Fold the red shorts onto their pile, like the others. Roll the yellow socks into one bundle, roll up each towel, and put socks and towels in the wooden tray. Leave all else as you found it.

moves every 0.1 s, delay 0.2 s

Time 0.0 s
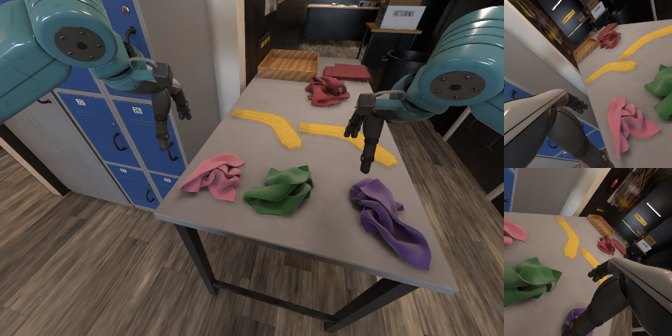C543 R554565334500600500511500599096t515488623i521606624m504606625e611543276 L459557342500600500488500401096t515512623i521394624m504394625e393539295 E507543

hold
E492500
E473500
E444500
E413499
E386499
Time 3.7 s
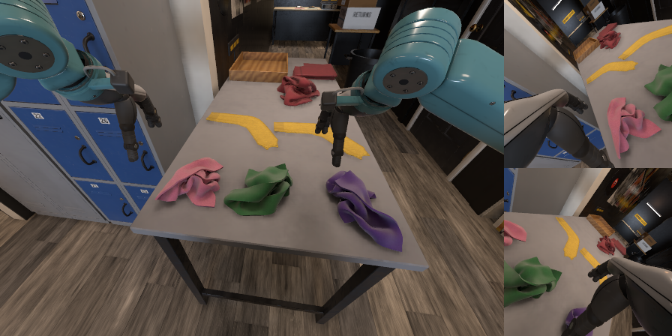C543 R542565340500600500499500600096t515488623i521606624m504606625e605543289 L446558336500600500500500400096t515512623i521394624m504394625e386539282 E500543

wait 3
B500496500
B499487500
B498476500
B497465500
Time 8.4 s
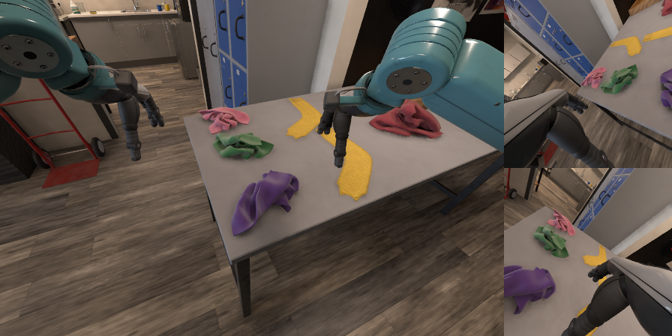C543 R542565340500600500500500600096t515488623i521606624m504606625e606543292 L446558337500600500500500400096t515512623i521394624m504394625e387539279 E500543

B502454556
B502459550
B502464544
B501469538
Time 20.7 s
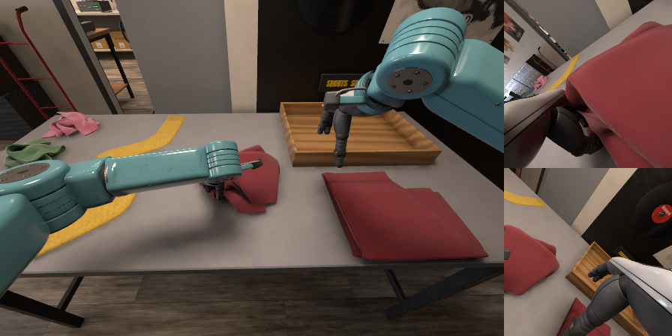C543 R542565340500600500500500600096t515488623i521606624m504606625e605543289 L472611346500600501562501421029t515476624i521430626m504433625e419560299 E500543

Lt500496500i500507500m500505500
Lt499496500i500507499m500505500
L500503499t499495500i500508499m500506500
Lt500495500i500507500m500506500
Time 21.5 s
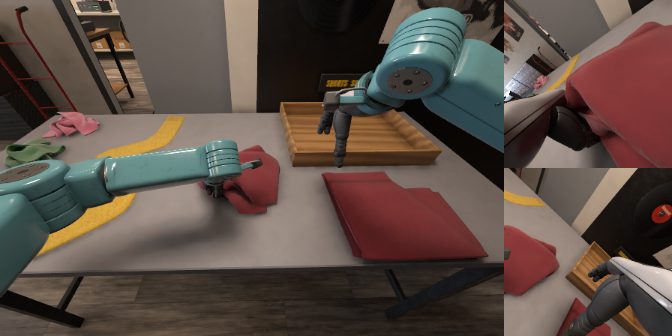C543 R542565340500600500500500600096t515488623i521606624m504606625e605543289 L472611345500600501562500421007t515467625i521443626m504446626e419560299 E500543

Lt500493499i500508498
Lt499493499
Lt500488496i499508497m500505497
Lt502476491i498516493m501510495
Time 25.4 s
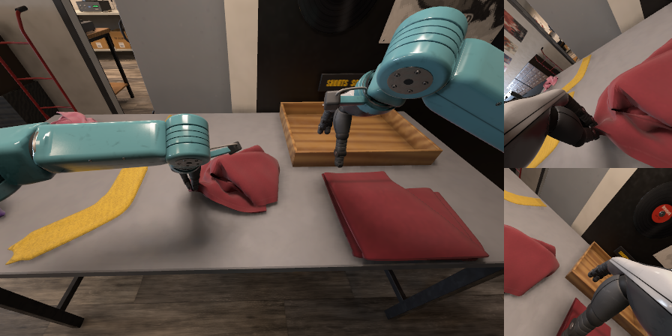C543 R542565340500600500500500600096t515488623i521606624m504606625e605543289 L461595339500600500562500421000t516463625i522450626m505453625e407543297 E500543

hold
hold
R493505500500499500500t500505501i500495501m500494500
R486512500500498500500t500511501i500489501m500489500
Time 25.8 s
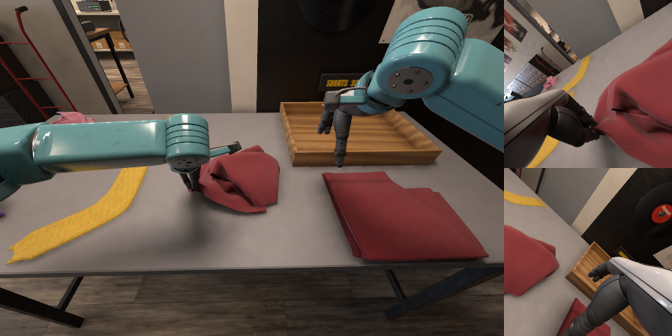C543 R542565340500600500500500600096t515488623i521606624m504606625e605543289 L461595339500600500562500421000t516463625i522450626m505453625e407543297 E500543

R478520501500497500500t500511501i500488501m500488500
R473525502500497500500t500513500i500488500m500488500
R472529502500497500500t500512500i500489500m500488500
R474530501500497500500t500512500i500489500m500488500
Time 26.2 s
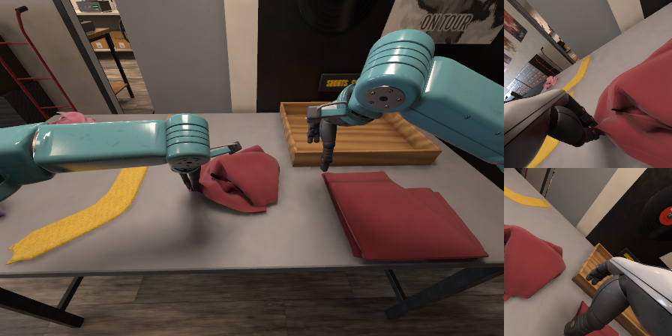C543 R535571340500600500496500600080t515499624i521594626m504595625e602546291 L461595339500600500562500421000t516463625i522450626m505453625e407543297 E500543

R476532501500497500500t500502500i500499500m500497500
R478533502t500509500i500496500m500498500
R480535502501499501500t500501500i500498500m500498500e487515503
R482536502t500504500i500496500m500495500
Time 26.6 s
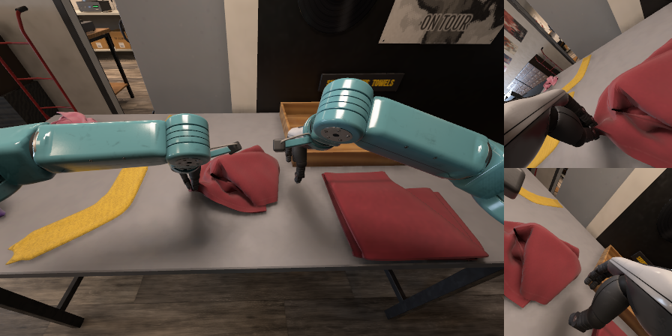C543 R524584341501600499492501600060t515510624i521584626m504584625e595553295 L461595339500600500562500421000t516463625i522450626m505453625e407543297 E500543

R484537502t500502500i500496500m500495500
R487537503500499500500t500511499i500493499m500497499
R491530502t500501500i500498500m500498500
R495521502t500499500
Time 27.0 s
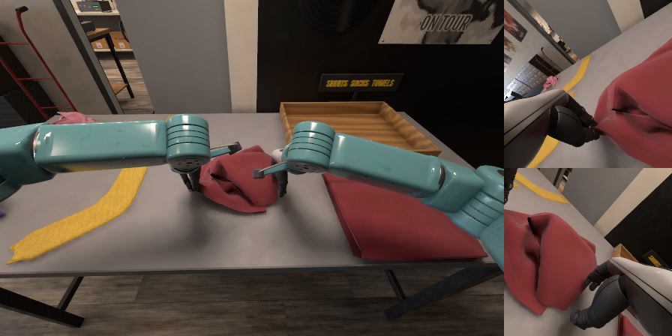C543 R516600342500600500491500600050t515514624i521579626m504579625e589560296 L461596339500600500562500421000t516463625i522450626m505453625e407543297 E500543

R498512501
R499504500i500501500
Ri500501500
hold
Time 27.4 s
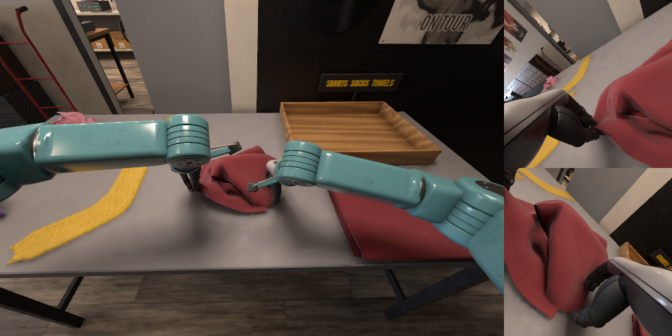C543 R514608343500600500491500600048t515516624i521578626m504578625e587565295 L461595339500600500562500421000t516463625i522450626m505453625e407543297 E500543

Ri500501500
hold
R500502500
R500504500
R500505500
R500505500
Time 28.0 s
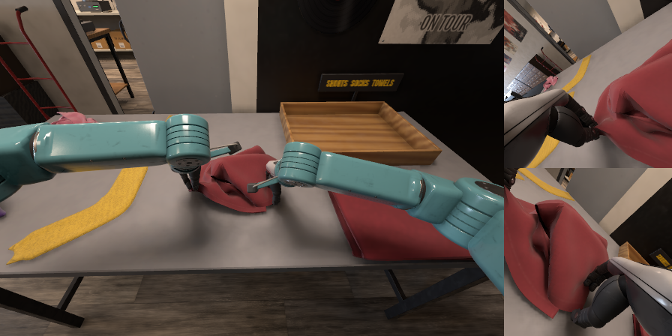C543 R514609342500600500491500600048t515516624i521578625m504578625e587566295 L461595339500600500562500421000t516463625i522450626m505453625e407543297 E500543

R500505500
R501506500
R501506500
R500500500500500500500
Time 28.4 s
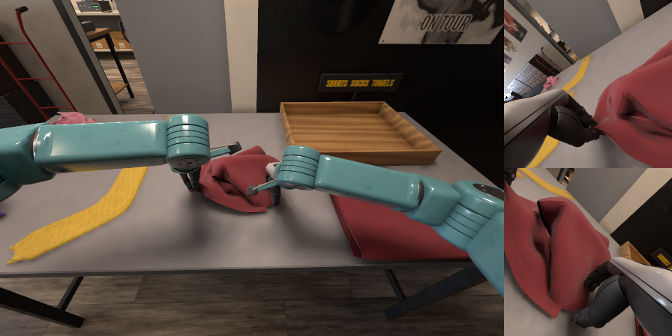C543 R514611343500600501491499600048t515516624i521578625m504578625e587567295 L461595339500600500562500421000t516463625i522450626m505453625e407543297 E500543

Ri501501500m500501500
hold
hold
hold
Ri500501500
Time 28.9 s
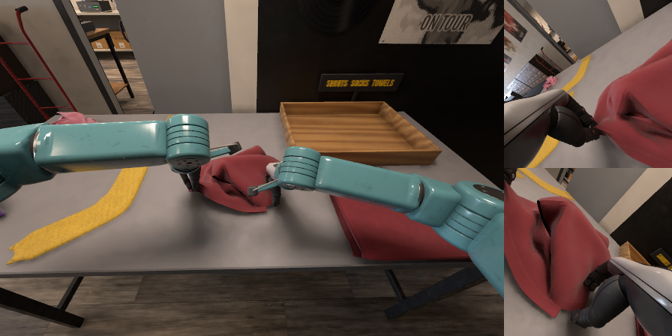C543 R514610343500600501491499600048t515516624i521578625m504579625e587567294 L461595339500600500562500421000t516463625i522450626m505453625e407543297 E500543

hold
hold
R500501500
R500502500
Ri500501500
R500503500
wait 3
Rt500505500i500496500m500495500
hold
R500503500t500505500i500495500m500495500
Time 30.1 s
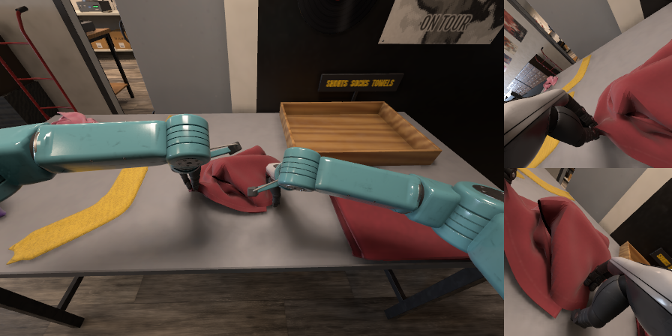C543 R514611343500600501491499600047t515516624i521578625m504578625e587567294 L461595339500600500562500421000t516463625i522450626m505453625e407543297 E500543

Rt500504500i500496500m500495500
Rt500504500i500496500m500495500
Rt500504500i500496500m500495500
Rt500504500i500496500m500495500
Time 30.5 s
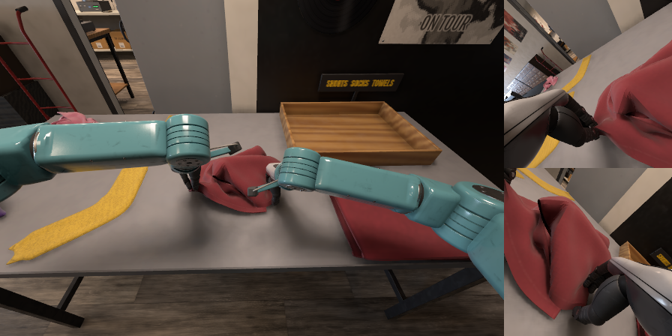C543 R514611343499600501491499600037t515521624i521574625m504572625e587567294 L461595339500600500562500421000t516463625i522450626m505453625e407543297 E500543

R501504499t500504500i500496500m500495500
Rt500505500i500496500m500495500
Rt500505500i500496500m500495500
R500503499t500505500i500496500m500495500
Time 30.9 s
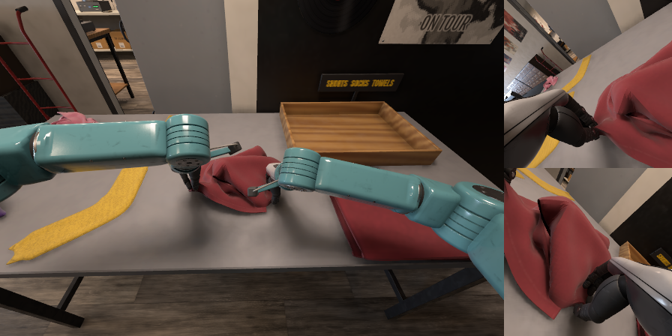C543 R514611343499600501491499600028t515526625i521572625m504566625e587567294 L461595339500600500562500421000t516463625i522450626m505453625e407543297 E500543

Rt500505500i500495500m500494500
Rt500505500m500494500
Rt500506500i500495500m500494500
Rt500506500i500494500m500494500
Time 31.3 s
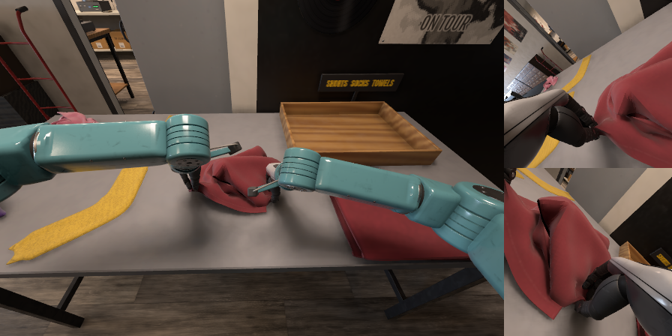C543 R514611343499600501491499600018t515531625i521569626m504559626e587567294 L461596339500600500562500421000t516463625i522450626m505453625e407543297 E500543

Rt500506500i500494500m500494500
Rt500507499i500493499m500494499
Rt500507499i500492499m500494499
Rt500507499m500495499
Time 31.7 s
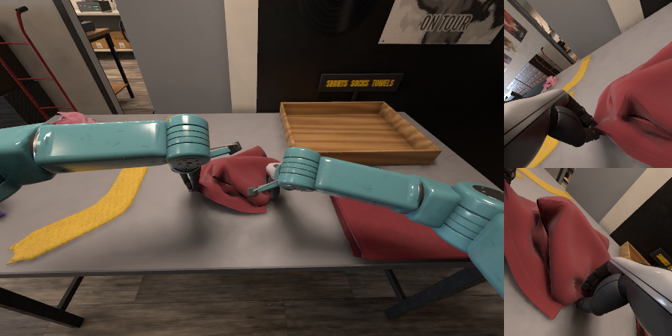C543 R514611343499600501491499600007t515536625i521565626m504552626e587567294 L461595339500600500562500421000t516463625i522450626m505453625e407543297 E500543

Rt500508500i500499500
Rt501514495i499492497m500495497
Rt503526489i499483494m501490495
R500503500499500499500t505536481i499476491m501486492
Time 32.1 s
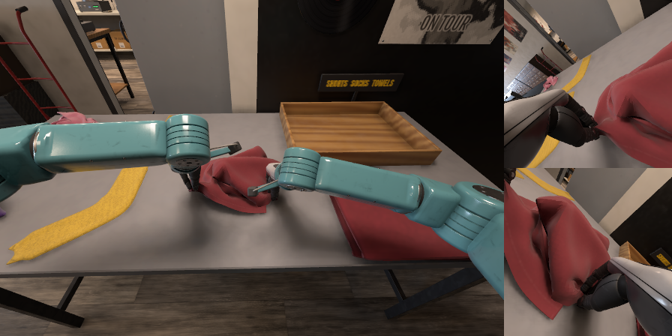C543 R514611343499600501491499600003t515538626i521563626m504551627e587567294 L461595339500600500562500421000t516463625i522450626m505453625e407543297 E500543

R500502500t504534482i499481492
hold
R500503500
hold
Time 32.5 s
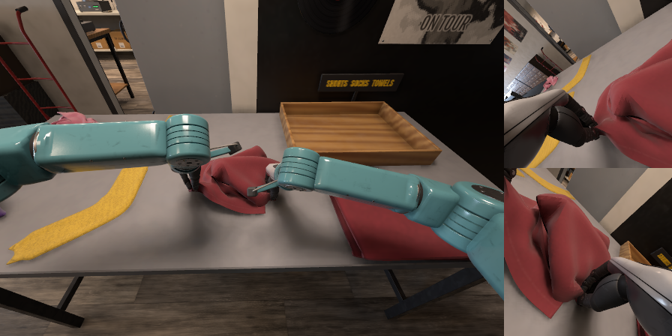C543 R514611343500600500491500600000t517540625i523556624m506551627e586567295 L461595339500600500562500421000t516463625i522450626m505453625e407543297 E500543

hold
hold
R501503500
Rm499486492
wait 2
Rt502533483
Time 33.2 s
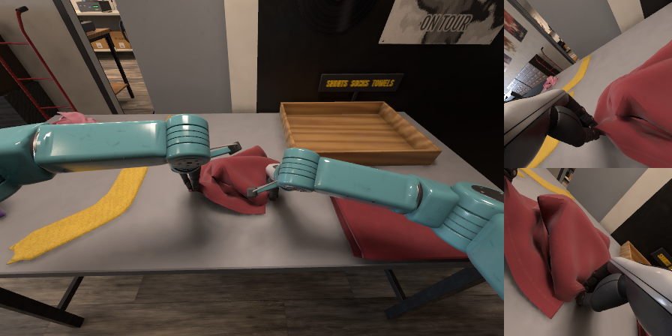C543 R514611342500600501491499600000t518541625i520557624m504549626e587567294 L461595339500600500562500421000t516463625i522450626m505453625e407543297 E500543

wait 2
R502499500 L498498500
R502493500 L496496499
R503486500 L494494498
R504481498m502490494 L492492497e492490496
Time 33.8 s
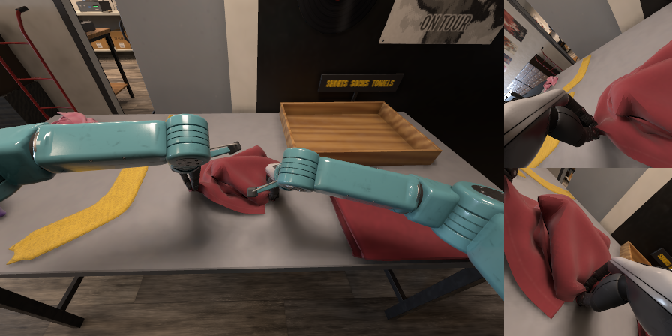C543 R514611342500600500491500600000t518542624i520557624m503547625e587567294 L460595339500600500562500421000t516463625i522450626m505453625e406543296 E500543

R505479498 L491491497e491486495
R506479497 L491491497500501500500e492487495
R506479497 L491491497500503500500e490491494
R507480497 L491492497500505500500e489494493
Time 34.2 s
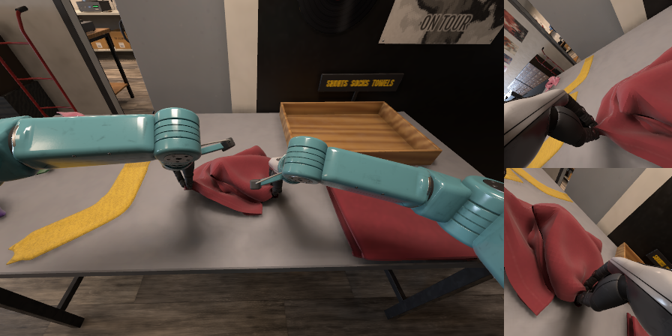C543 R516603342500600500491500600000t519542624i520558624m505548625e589563295 L457592338500600500562500421000t516463625i522450626m505453625e403538295 E500543

R508480496 L491491498500508500500
R509480496 L492491498499510500500
R509482495499500500500 L492492498499512500500
R510482495 L492492498500513500500
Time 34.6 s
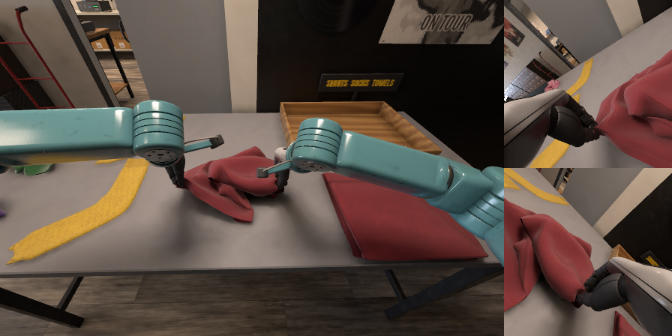C543 R520594340500600501491499600000t519542624i520558625m505548625e592559295 L453588336500600500554500416000t516463625i522450626m505453625e397536291 E500543

R510483495 L492492498500514500500
R510484495 L493493498500514500500
R508487496 L494495498500511500500
R506492497 L496496499500508500500
